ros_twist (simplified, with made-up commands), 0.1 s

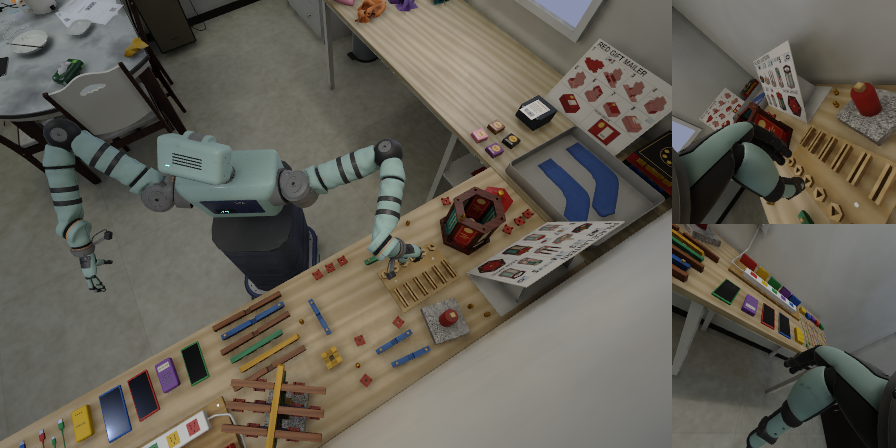R 315 -459 955, 0 0 -100, 100 0 0, 81, tips 13 -10 103, 18 89 104, 3 90 105. L 302 583 998, 0 2 -100, 28 -96 -2, 28, tips 13 -19 104, 18 -60 105, 3 -59 105. Base. Camera 684 387 2052, -44 -3 -90, 1 100 -4

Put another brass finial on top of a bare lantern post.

right_twist: {linear: {x: 0.000, y: 0.000, z: 0.000}, angular: {x: 0.00, y: 0.00, z: 0.00}}
right_gripper: {position: 0.081}
right_thumb: {thumb_x: 0.000, thumb_y: 0.000, thumb_z: 0.000}
right_index: {index_x: 0.000, index_y: 0.000, index_z: 0.000}
right_middle: {middle_x: 0.000, middle_y: 0.000, middle_z: 0.000}
left_twist: {linear: {x: 0.119, y: -0.188, z: -0.062}, angular: {x: -0.01, y: 0.04, z: -0.69}}
left_gripper: {position: 0.028}
left_thumb: {thumb_x: 0.000, thumb_y: 0.000, thumb_z: 0.000}
left_index: {index_x: 0.000, index_y: 0.000, index_z: 0.000}
left_middle: {middle_x: 0.000, middle_y: 0.000, middle_z: 0.000}
cmd_vel: {linear: {x: 0.000, y: 0.000}, angular: {z: 0.00}}
